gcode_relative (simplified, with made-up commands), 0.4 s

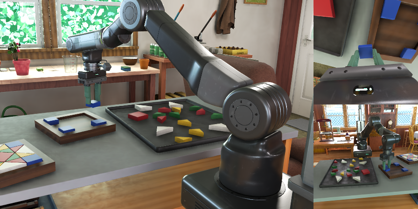R 775 153 946, 0 0 -100, -44 90 0, 40. Base. Camera -445 547 1278, 84 -47 -26, -48 -87 2

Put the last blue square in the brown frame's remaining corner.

G91 G1 X-8.6 Y45.1 Z-11.5 A-0.5 B0.1 C-11.5 S35.4
